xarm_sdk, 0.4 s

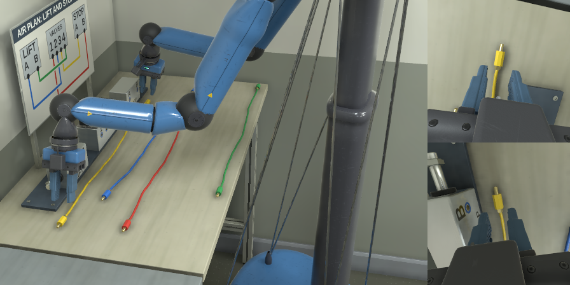R 605 -106 68, 20 -16 -97, -96 -22 -17, 26. L 469 539 68, -8 33 -94, 97 23 0, 32. Base. Camera -397 1483 925, 37 -78 -50, -90 -43 0
right.set_servo_cartesian([604.9, -106.1, 68.5, -170.1, -11.2, -79.1])
right.set_gripper_position(235)
left.set_servo_cartesian([469.3, 538.9, 67.6, -179.9, -19.9, 103.0])
left.set_gripper_position(291)
base.move(0.0, 0.0, 0.0)

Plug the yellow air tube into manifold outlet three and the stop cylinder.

right.set_servo_cartesian([614.7, -112.3, 23.9, -170.0, -11.1, -79.0])
left.set_servo_cartesian([465.4, 554.5, 21.9, -179.9, -20.0, 102.9])
base.move(0.0, -0.1, 0.0)
